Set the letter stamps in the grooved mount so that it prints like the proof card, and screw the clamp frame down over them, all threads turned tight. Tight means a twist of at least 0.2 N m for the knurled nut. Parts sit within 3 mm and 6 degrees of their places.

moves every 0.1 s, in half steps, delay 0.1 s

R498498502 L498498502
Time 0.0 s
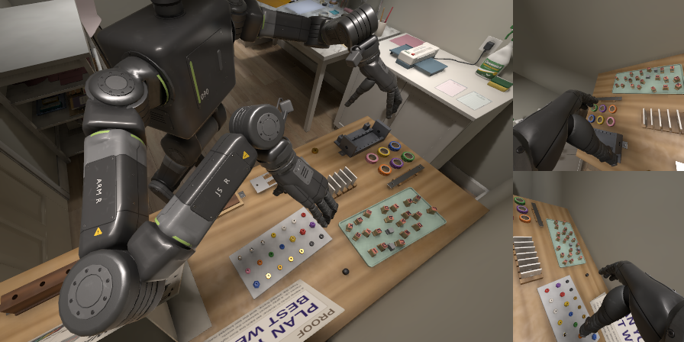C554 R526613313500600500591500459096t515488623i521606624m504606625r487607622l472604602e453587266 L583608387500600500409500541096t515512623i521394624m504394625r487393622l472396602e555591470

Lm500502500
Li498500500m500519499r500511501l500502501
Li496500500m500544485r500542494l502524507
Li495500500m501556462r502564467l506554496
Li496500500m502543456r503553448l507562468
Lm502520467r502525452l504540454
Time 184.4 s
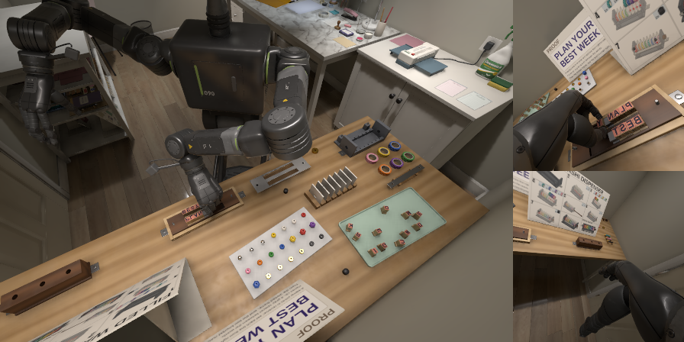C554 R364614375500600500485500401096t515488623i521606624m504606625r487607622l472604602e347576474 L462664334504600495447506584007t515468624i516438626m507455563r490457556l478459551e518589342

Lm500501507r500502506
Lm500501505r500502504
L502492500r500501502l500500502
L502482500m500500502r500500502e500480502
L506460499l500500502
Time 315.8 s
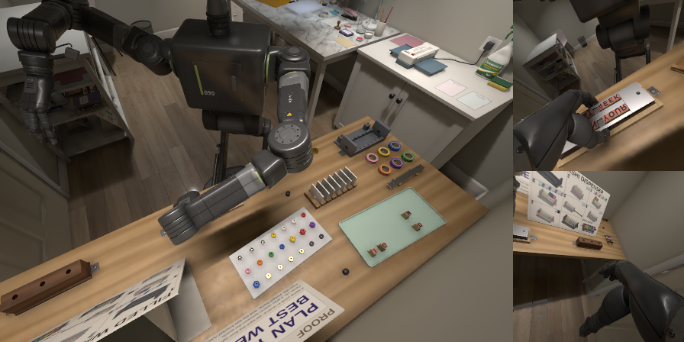C554 R364614375500600500485500401096t515488623i521606624m504606625r487607622l472604602e347576474 L459666332518598509544501410053t518472625i521403625m504406625r490458559l479460553e521600342

L504502499504498497500m499502501
L504502499506500499500m500503501
L502504500506500501500
L502504500504500501500
hold
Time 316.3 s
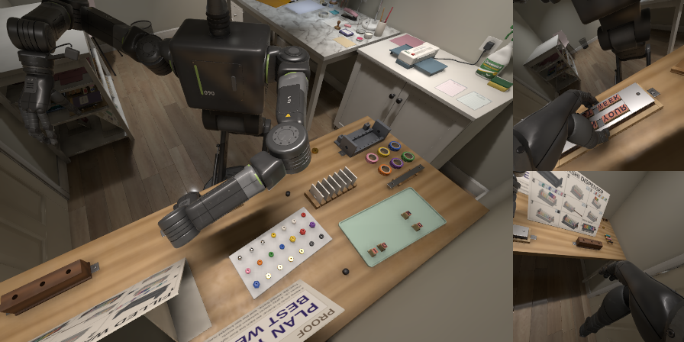C554 R363614375500600500485500401096t515488623i521606624m504606625r487607622l472604602e347576474 L459666332519598512545503411053t518472625i521403625m503406626r490458559l479460553e520601342

Li500505501m501501500
Li499507501m502502499
Li499508501
Li499508501m501503499
Lt499506499i500503501m501493499
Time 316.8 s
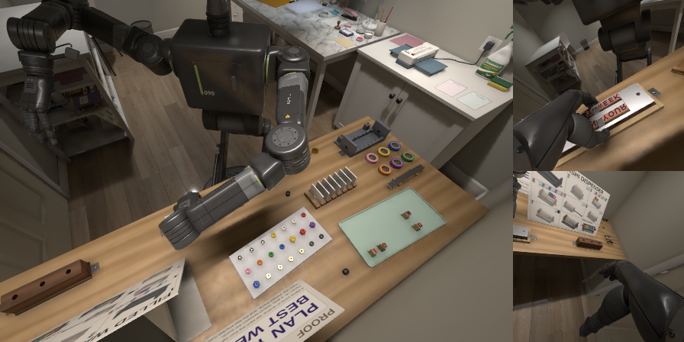C554 R364614375500600500485500401096t515488623i521606624m504606625r487607622l472604602e347576474 L459667332518597514545504411053t518472625i521403625m505406625r490458559l479460553e520602342

Lt499505499m500492499
Lt499506499
Lt498506499i500503501m499496500
Lt498507499i500503501m499499501
Lt498508499
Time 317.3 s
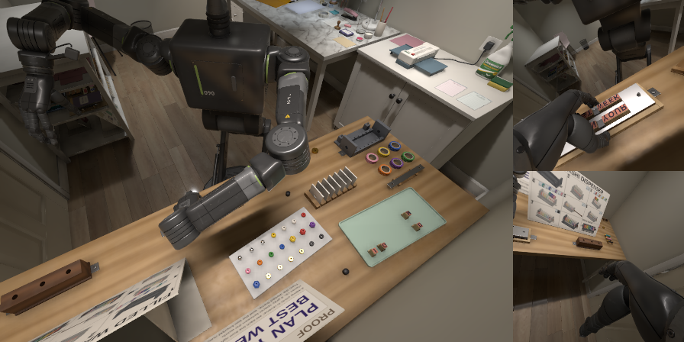C554 R364614375500600500485500401096t515488623i521606624m504606625r487607622l472604602e347576474 L459667332518597513545504411063t517479623i521404626m505398624r490458559l479460553e520602342

Lt500504501i500503501
Lt500500501m500500501
hold
Lt501498501i501501501
Li501499500
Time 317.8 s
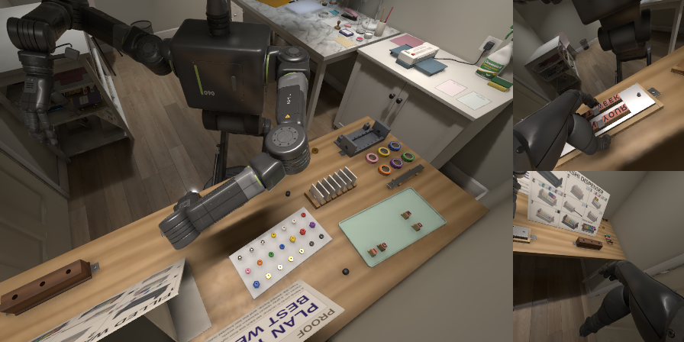C554 R364614375500600500485500401096t515488623i521606624m504606625r487607622l472604602e347576474 L459667332518597513545504411067t516483624i521405626m504397625r490458559l479460553e520602342

Li501496500
Lt500499500i500492498
Li500492498
Li499496499
L502498502i499500500
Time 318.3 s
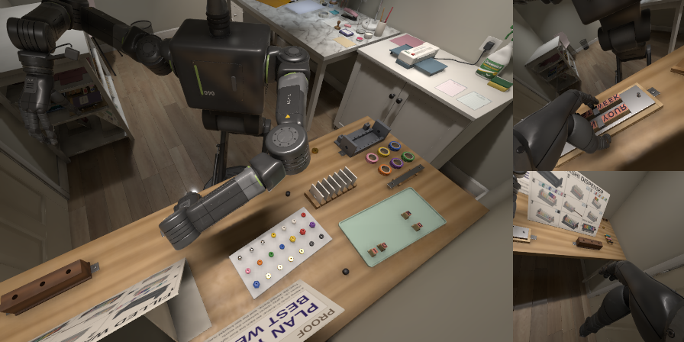C554 R364614375500600500485500401096t515488623i521606624m504606625r487607622l472604602e347576474 L459667332518597513545504411070t517482624i522396625m504397625r490458559l479460553e520602342

L503498504
hold
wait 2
L502490500
L502478500
L502460500e502476498
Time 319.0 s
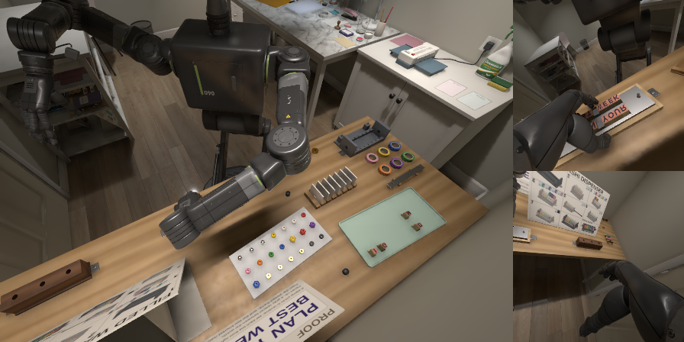C554 R364614375500600500485500401096t515488623i521606624m504606625r487607622l472604602e347576474 L459667332518597513545504411070t516482624i521397625m504397625r490458559l479460553e521602342

L502452502e506470499
L502462502e500474498
L502482502
hold
hold
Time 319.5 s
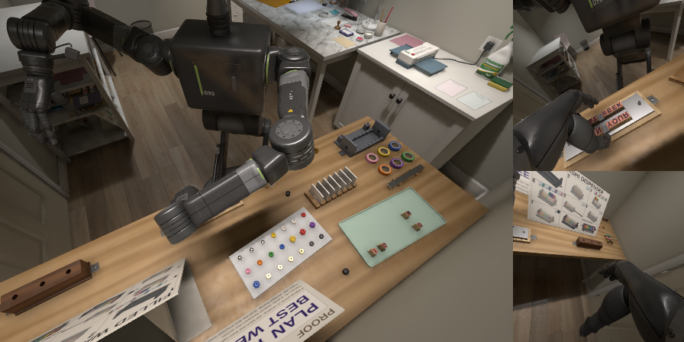C554 R364614375500600500485500401096t515488623i521606624m504606625r487607622l472604602e347576474 L459659333518597513545504411070t516482624i521397625m504397625r490458559l479460553e522597341

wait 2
Lt500501500m500501500
Lt500507501i499499499m500515499
Lt499516501i496498499m500539486r500500502l500500501
Lt499520501i495498499m501553464r500502503l500500503
Lt499521499m502542453r500503504l500501503
Lt500516497i498498499m502521463r500502504
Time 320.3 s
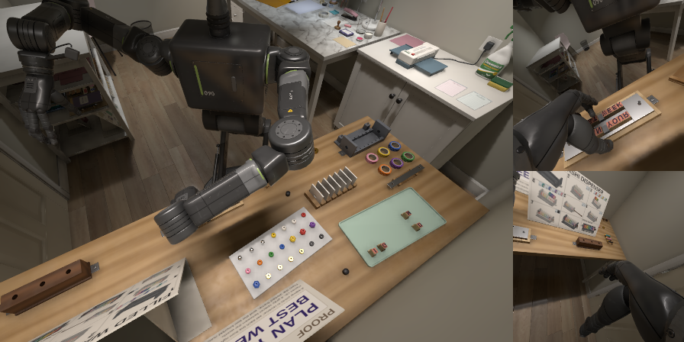C554 R364614375500600500485500401096t515488623i521606624m504606625r487607622l472604602e347576474 L459659332518597513545504411065t516496626i517396625m504436612r490459560l479460554e522597341

Lt500510497r500500502l500500502
Lr500500502l500500502
Lr500499502
L502490502t500491501i500505501l501501502
L502478500t500485502i500511501
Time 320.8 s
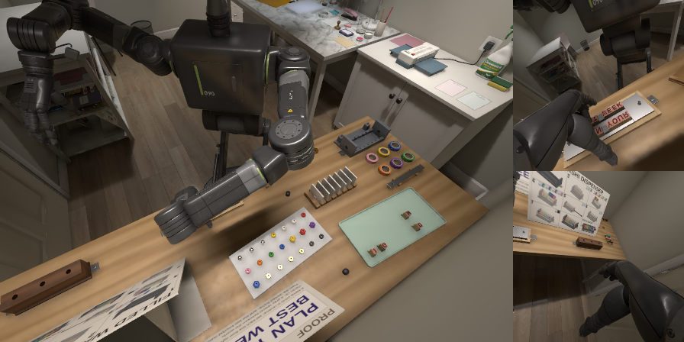C554 R364614375500600500485500401096t515488623i521606624m504606625r487607622l472604602e347576474 L459659332518597513545504411071t515512623i515396624m506457575r490461565l478460558e522597341

L509462504i500512500
L521446515500498502500l500500501
L549446534498494502500t500497499i500508491
L581458555497490505500t500500497i500511484e621456509
L606478570497486505500t500496494i501511484
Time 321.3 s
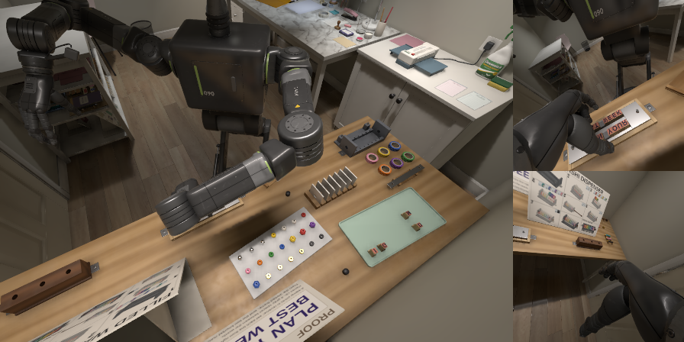C554 R363614375500600500485500401096t515488623i521606624m504606625r487607622l472604602e347576474 L463650335517598513546504411047t515496625i515412624m506457575r490460566l479461560e529592341

L616490579497486507500t500491487i501510489
L616498581497486505500t500489483i500503496e650486546
L614498581495486505500t500490486i500503499e640490558
L616498581497486505500t500495497e639494573
L616500579497486505500t500500503i501506499m500500498r500500499l500500499e635504586
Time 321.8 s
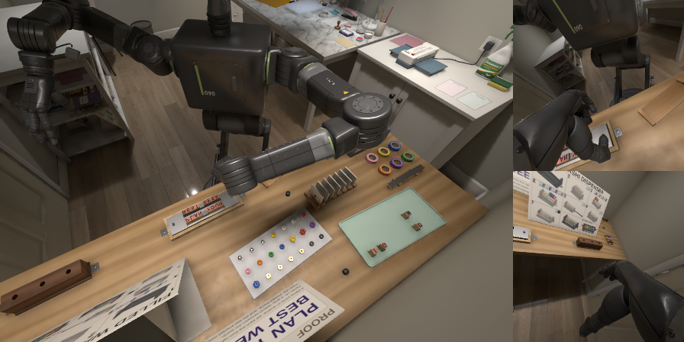C554 R364614375500600500485500401096t515488623i521606624m504606625r487607622l472604602e347576474 L488647353512599510556502417029t516484609i516425607m506457575r490460566l479461560e564586350

L616500579497486505500t500498499i500502500m500500499r499500500l501500500e630510601
L616500579495486505500t500499497l501500500e629520619
L616498579497486505500m500500501r500500501l500500501e620530637
L616500579497486505500t501498498e611540657
L616500579496486503500i500502499l500500499
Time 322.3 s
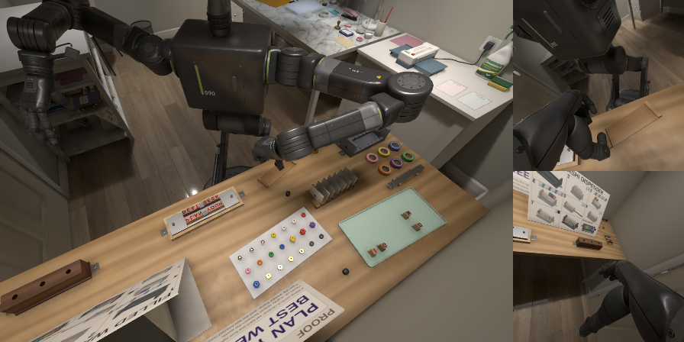C554 R364613375500600500485500401096t515488623i521606624m504606625r487607622l472604602e347576474 L512647370507600507564501423024t516481607i517428607m506457574r490460566l479461560e595589376

L616502579494486503500t501494499i501506499m500500497r500500498l500500498
L614506579494486503500t500501500i500501500m500499500r500500499l501500500
L611518578496486503500t500500501i500498501m500500501r500499500l500500501e518572712
L606536572496488501500m500500502r500500501
L599558566498490500500
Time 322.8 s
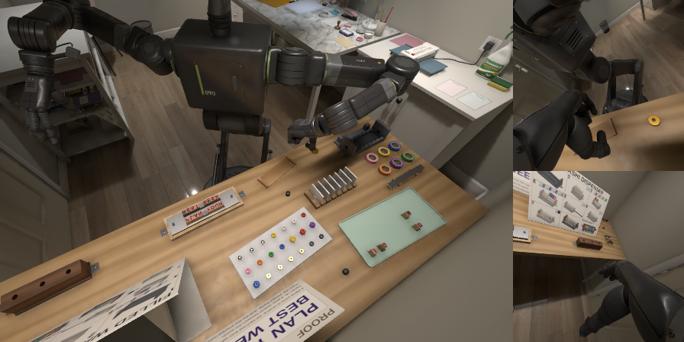C554 R364613375500600500485500401096t515488623i521606624m504606625r487607622l472604602e347576474 L539648389502600503573500431020t517478606i517431607m506456573r490460565l479461559e611603423

L583572554498492500500
L557578536500494500500e470514593
L532568519e484506548
L515550505e493508519
L506530501500500498500e497500505
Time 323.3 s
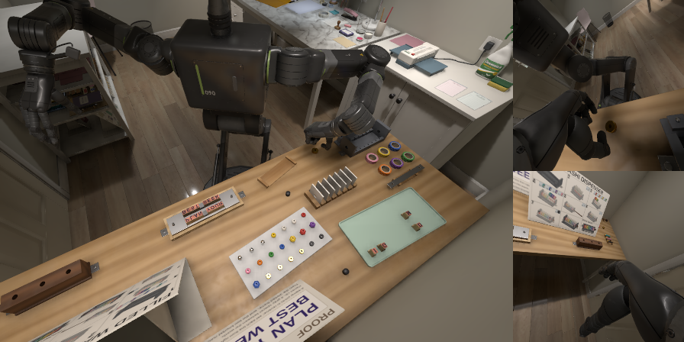C554 R364613375500600500484500401096t515488623i521606624m504606625r487607622l472604602e346577473 L558663402500600500578500437022t517479607i517428608m506456575r490460566l478461560e604610452

hold
hold
hold
hold
hold
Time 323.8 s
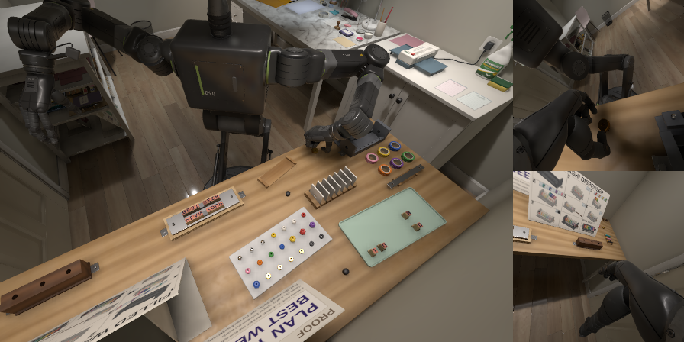C554 R364613375500600500485500401096t515488623i521606624m504606625r487607622l472604602e346577473 L559668403501600500578499437022t517479607i517428608m506456575r490460566l478461560e604610453

hold
L499500496
L499500494
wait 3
L498514498
L496530499500500502500
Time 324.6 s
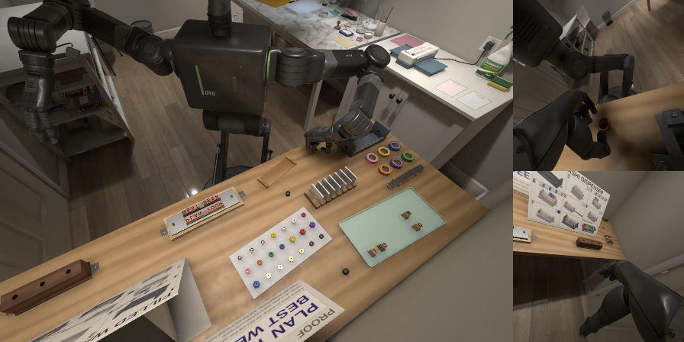C554 R364613375500600500485500401096t515488623i521606624m504606625r487607622l472604602e346577473 L559668402501600500578499437022t517479607i517428608m506456575r490460566l478461560e604610452

L498534500
L500526500
L500518498
L500512498e498506500
hold
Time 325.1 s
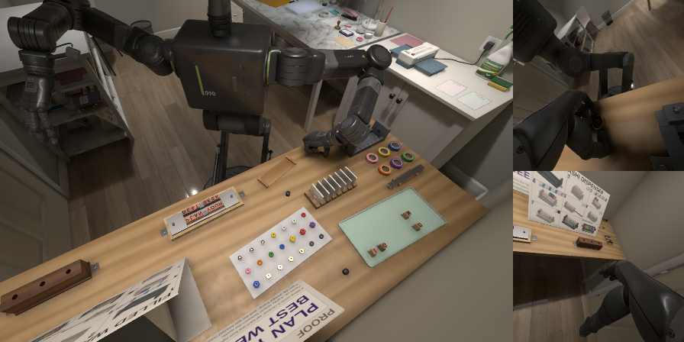C554 R364613375500600500485500401096t515488623i521606624m504606625r487607622l472604602e346577473 L559675402500600500578500437022t517479607i517428608m506456575r490460566l478461560e605610451

hold
L500504498i499499501
hold
hold
Lt500495500i500504501
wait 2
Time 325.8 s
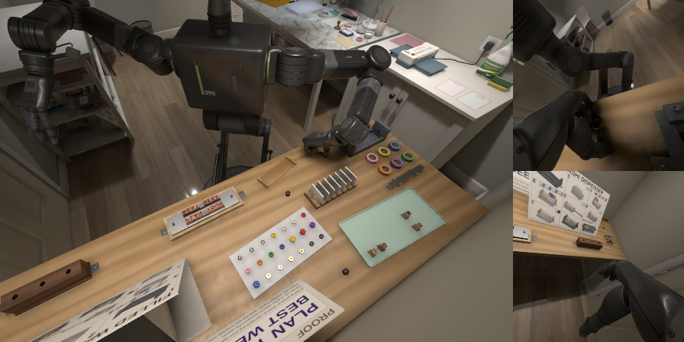C554 R364614375500600500485500401096t515488623i521606624m504606625r487607622l472604602e346577473 L559675403500600500578500437022t517479606i517428607m506456575r490460566l478461560e605610451

Li500504501
Lt500498500i500504501
Li501504501
Lt501497500i501504501
Lt501497500i501504501
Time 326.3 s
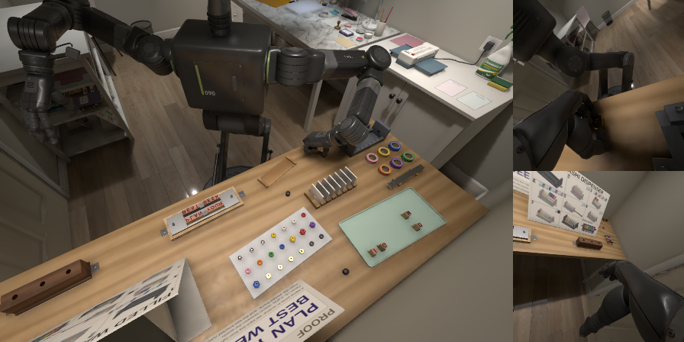C554 R364614375500600500485500401096t515488623i521606624m504606625r487607622l472604602e346577473 L558675403500600500578500437013t517474606i518434607m506457575r490460566l478461560e605610451

Lt501500500i499500500
Lt500498499i500502499m500500498r500500498l501500498
L504500497m500500497r500500497l501500497
L502494498t500497499i500504499
L502484498m500500497r500500497l501500497
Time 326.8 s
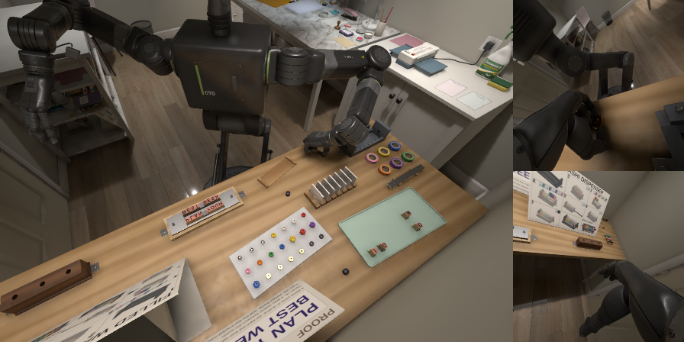C554 R364614375500600500485500401096t515488623i521606624m504606625r487607622l472604602e346577473 L558675402500600500578500437011t517472606i518435607m506456573r490460565l479461558e605610451

L500474498t500497499m500500497r500500497
L498458498
L495438495m500500497r500500497l500500498e497500507
L481418485e504504487
L458408469i501505498m500500497r500499498l500499498e517498450
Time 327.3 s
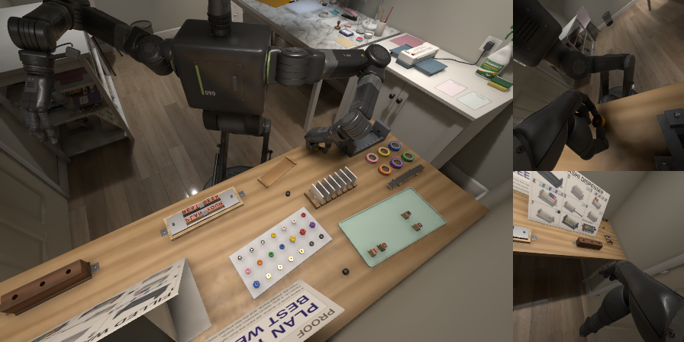C554 R364613375500600500485500401096t515488623i521606624m504606625r487607622l472604602e346576473 L558669402500600500578500437011t517471606i518435607m506456569r490460561l479461555e604610452

L432412451e529490403
L414428438m500500497r499499499l500499499e533474368
L402450430e524458341
L394468428
L391482426500502502500m500499500r500499499l500499499
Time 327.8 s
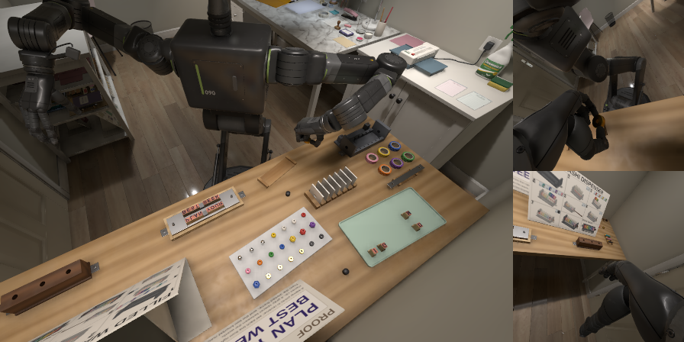C554 R364613375500600500484500401096t515488623i521606624m504606625r487607622l472604602e346576473 L545650393500600500578500437010t518471606i518435607m506456565r490459559l479460553e610606428

L389492424
L389498424
L387500425
L389500424e420452358
L389500424
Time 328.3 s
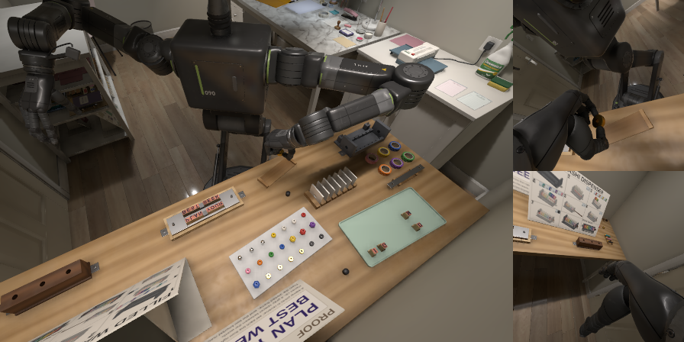C554 R364613375500600500485500401096t515488623i521606624m504606625r487607622l472604602e347576474 L517647374500600501577500436011t518471606i518435607m506455565r490459558l478459552e602592387

L391500424
L389500422
L391508424498502500500e392488406
L393524426e390498416
L412544439e403512434
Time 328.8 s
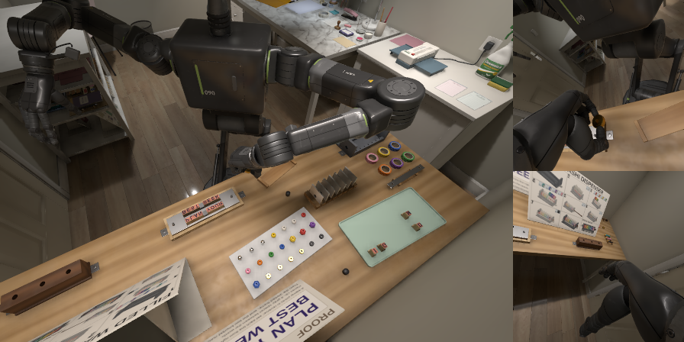C554 R364614375500600500484500401096t515488623i521606624m504606625r487607622l472604602e347576474 L491647357500600501577500436011t518471606i518435607m506455565r490459558l478459552e580585360

L440558458e433526457
L469560477e463530476
L490546490e484524489
L499528496e493514495
L502514500
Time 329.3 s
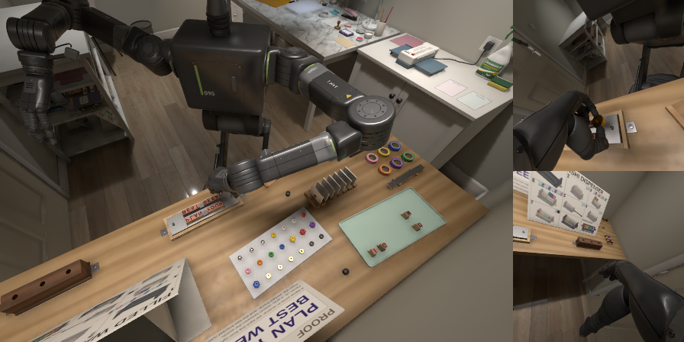C554 R363614375500600500484500401096t515488623i521606624m504606625r487607622l472604602e347576474 L477659347501600500576500436011t518471606i518435607m506455565r490459558l478459552e565590350

Lt499498499r500499500
L502500500
hold
hold
hold
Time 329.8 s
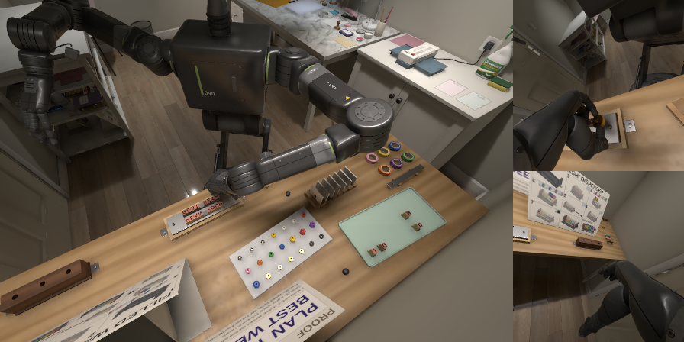C554 R364614375500600500485500401096t515488623i521606624m504606625r487607622l472604602e347576474 L477661347500600500576500436011t517471606i518435607m506455565r490458558l478459552e564591350

L502498502
L504498501
hold
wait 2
L506510499500500502500
L510522500501500504500
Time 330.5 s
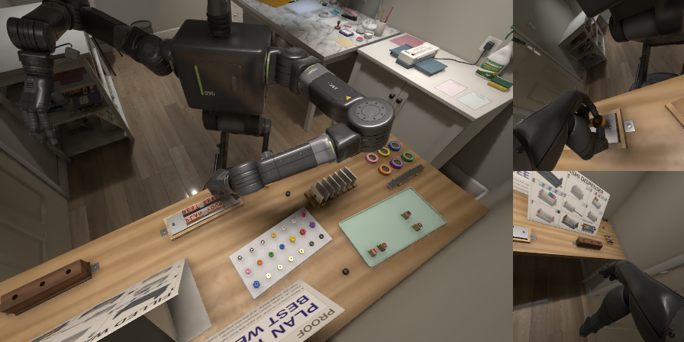C554 R364614375500600500485500401096t515488623i521606624m504606625r487607622l472604602e347576474 L478661348500600500576500435011t517471606i518435607m506455565r490458558l478459552e565591350

L512528500499500504500
L508526501499500504500
L502518500
L500514500
L500510498
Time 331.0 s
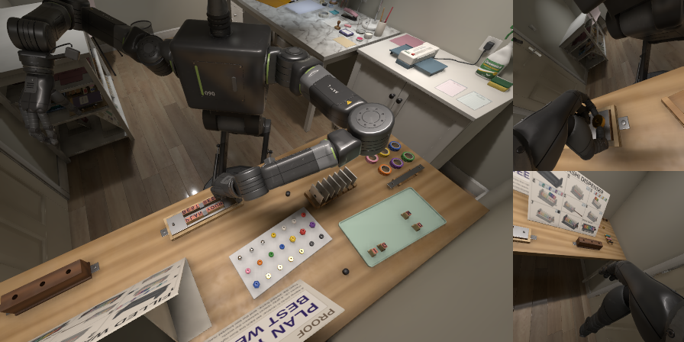C554 R364614375500600500485500401096t515488623i521606624m504606625r487607622l472604602e347576474 L479667348497600499576502435011t517471606i518435607m506455565r490458558l478459552e567595350

L502508500
L502506500502506498500
L502506500501514496500e478500490
L500506500501532496500
L500502500500552498500
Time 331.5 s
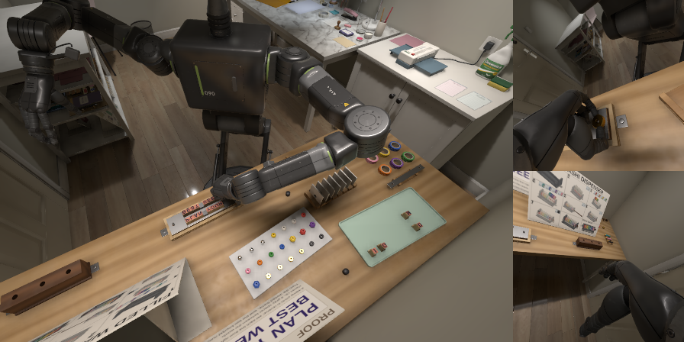C554 R364614375500600500485500401096t515488623i521606624m504606625r487607622l472604602e347576474 L479669348499600500572501431011t517471606i518436607m506455565r490458558l478459552e565596349

L500502502500582500500e432510474
L500500502500606500500
L501500504500614500500e401502471
L501500504502606498500
L502500502500568498500
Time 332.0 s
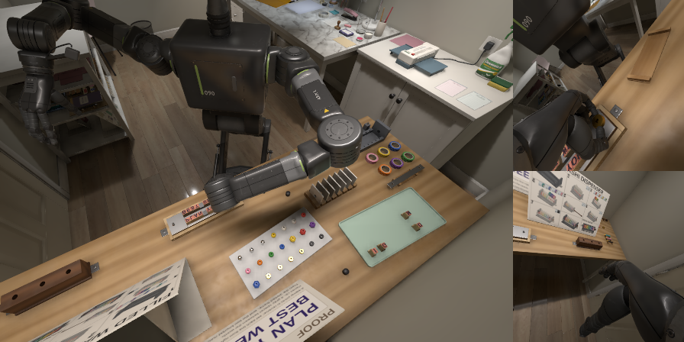C554 R363614375500600500485500401096t515488623i521606624m504606625r487607622l472604602e347576474 L479669348499600500508500400010t518471606i518436607m506455565r490458558l478459552e549598344

L502500500500532498500
hold
L502500500
hold
Lt499499499i500502499
Lt501500500i500501500
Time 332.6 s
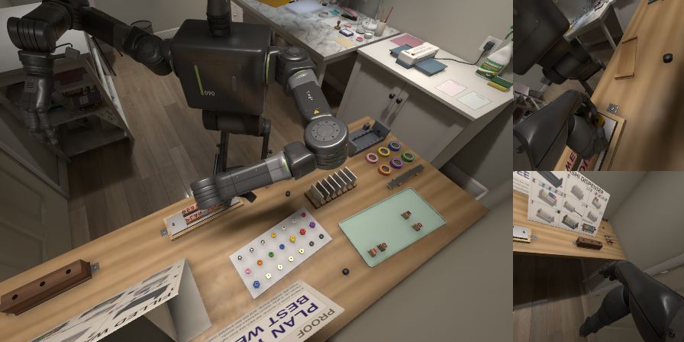C554 R364614375500600500485500401096t515488623i521606624m504606625r487607622l472604602e347576474 L479669348500600500486500401010t517471606i518436607m506455565r490458558l478459552e541598342

Lt500501500i500499500
Lt500502500i500498500
Lt499503500i500498500
Lt499503501i500498500
Lt500502500i500498500
Lt500501500m500501504r500501502l500501502
L502500500502480502500m500500506r500503504l500501504
L504500499506446501500m500500506r500503504l500501503e544504508
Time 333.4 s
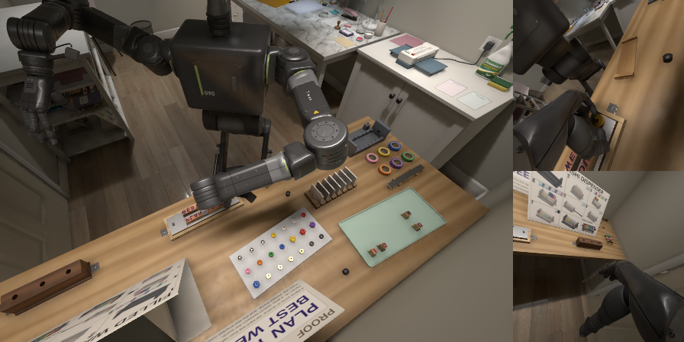C554 R364614375500600500485500401096t515488623i521606624m504606625r487607622l472604602e347576474 L479669348501600500486500401016t517475606i518432607m506456565r490458558l478459552e541598342

L503500495506414501500m500500505r500501505
L497498492504402501500m500501504l500500502e579498520
L493496485502418502500r500499503l500500503e560496518
L495496474500454502500l500500502
L509498480r500500502l500500502
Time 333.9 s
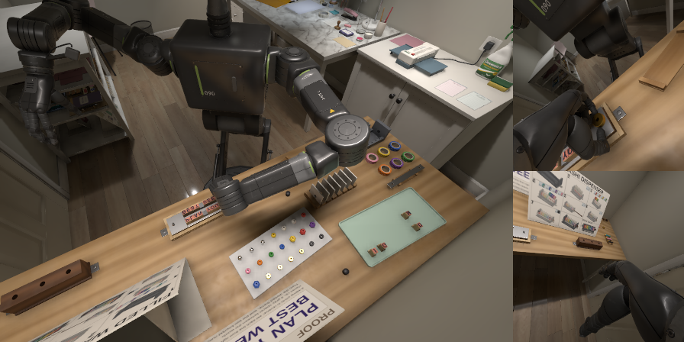C554 R364614375500600500485500401096t515488623i521606624m504606625r487607622l472604602e347576474 L478669348499600503539504408016t517475606i518432607m506457573r490460564l478460556e555598345

L533500502l501500501
L537500526i499500500l501501502
L520500541i500502500l501501501
L485500531i500504500e489496496
L458498505e461498485
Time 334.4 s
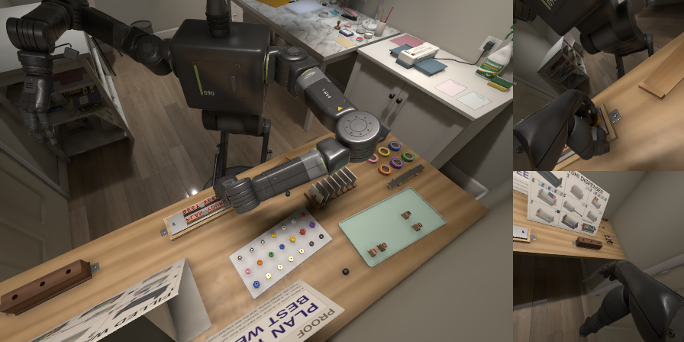C554 R363614375500600500484500401096t515488623i521606624m504606625r487607622l472604602e347576474 L482669349498600503550504414017t517475606i517430608m506457574r490460566l479461560e561598348

L461498474i500501500e456500483
L484498458i500500499
L519500470t498497499
L546500498t499499500i500499500
L543500527
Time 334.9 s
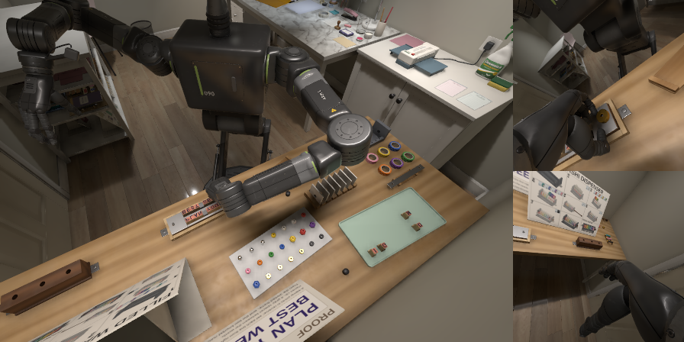C554 R363614375500600500485500401096t515488623i521606624m504606625r487607622l472604602e347576474 L477669345498600504550504413016t517475606i517432607m506457574r490460566l479461560e556598346

L518500542
L483498529i500504499e489494496
L456498504i500501500e461496485
L461498474e456500483
L485500460e474506490
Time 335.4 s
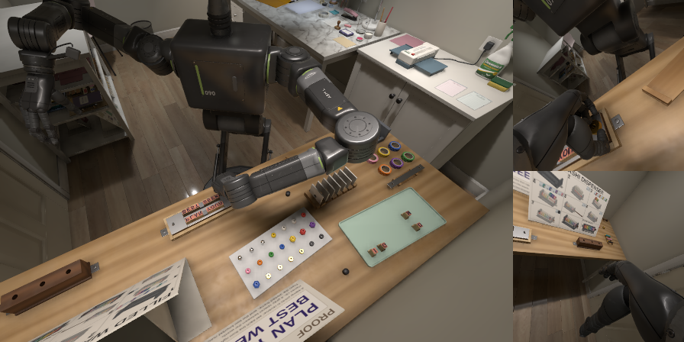C554 R364613375500600500485500401096t515488623i521606624m504606625r487607622l472604602e347576474 L479669350498600503550503413018t519477607i517431608m506457574r490460566l479461560e558598347

L519500470t498497499e507502503
L546500496t500499500e537498514
L543500525e539496515
L518500542e522496508
L483498531i501504499e489498496
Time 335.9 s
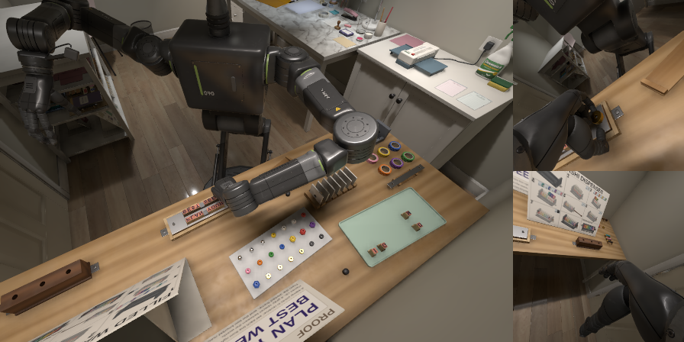C554 R363614375500600500484500401096t515488623i521606624m504606625r487607622l472604602e347576474 L480669346498600503550504413018t517475607i516427609m506457574r490460566l479461560e560598347

L456500504e461502485
L461498474
L484498458
L519500470t498497499
L546500496i500499500
